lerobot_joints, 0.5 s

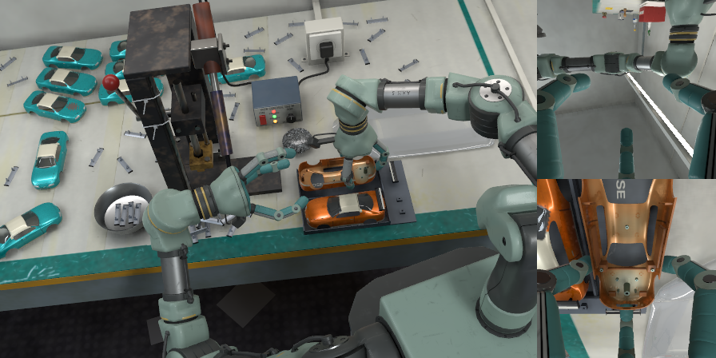R joints 89 8 -102 63 -117 99 -110, 585 -45 40, -2 -6 -100, 71 -71 3, 77, tips 0 -47 146, 41 25 146, -38 22 146. L joints 34 35 -5 104 -85 94 45, 456 147 273, 0 -100 0, 87 1 -50, 93, tips 0 55 146, 47 -27 146, -47 -27 146. Torso joints 261. Base. Camera -247 322 1192, 61 -11 -79, -32 -94 -11
{"right_j1.pos": 89.4, "right_j2.pos": 7.9, "right_j3.pos": -102.0, "right_j4.pos": 63.5, "right_j5.pos": -116.9, "right_j6.pos": 99.0, "right_j7.pos": -110.0, "right_grip.pos": 54, "right_thumb_x.pos": 0.0, "right_thumb_y.pos": -47.1, "right_thumb_z.pos": 146.3, "right_index_x.pos": 41.1, "right_index_y.pos": 24.7, "right_index_z.pos": 146.3, "right_middle_x.pos": -38.3, "right_middle_y.pos": 22.2, "right_middle_z.pos": 146.1, "left_j1.pos": 34.2, "left_j2.pos": 34.6, "left_j3.pos": -4.6, "left_j4.pos": 104.0, "left_j5.pos": -85.3, "left_j6.pos": 93.7, "left_j7.pos": 45.1, "left_grip.pos": 65, "left_thumb_x.pos": 0.0, "left_thumb_y.pos": 54.7, "left_thumb_z.pos": 146.4, "left_index_x.pos": 47.0, "left_index_y.pos": -27.1, "left_index_z.pos": 146.4, "left_middle_x.pos": -47.0, "left_middle_y.pos": -26.8, "left_middle_z.pos": 146.1, "t1.pos": 261.0, "forward.pos": 0.0, "left.pos": 0.0, "turn_left.pos": 0.0}

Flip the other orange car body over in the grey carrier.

{"right_j1.pos": 92.3, "right_j2.pos": 9.0, "right_j3.pos": -101.3, "right_j4.pos": 65.6, "right_j5.pos": -115.6, "right_j6.pos": 100.7, "right_j7.pos": -110.6, "right_grip.pos": 44, "right_thumb_x.pos": 0.0, "right_thumb_y.pos": -32.0, "right_thumb_z.pos": 143.7, "right_index_x.pos": 21.3, "right_index_y.pos": 11.4, "right_index_z.pos": 141.7, "right_middle_x.pos": -22.5, "right_middle_y.pos": 13.9, "right_middle_z.pos": 143.0, "left_j1.pos": 34.1, "left_j2.pos": 34.6, "left_j3.pos": -4.6, "left_j4.pos": 104.0, "left_j5.pos": -85.3, "left_j6.pos": 93.6, "left_j7.pos": 45.2, "left_grip.pos": 66, "left_thumb_x.pos": 0.0, "left_thumb_y.pos": 54.8, "left_thumb_z.pos": 146.4, "left_index_x.pos": 47.2, "left_index_y.pos": -26.8, "left_index_z.pos": 146.4, "left_middle_x.pos": -47.3, "left_middle_y.pos": -26.9, "left_middle_z.pos": 146.1, "t1.pos": 261.0, "forward.pos": 0.0, "left.pos": 0.2, "turn_left.pos": 0.0}
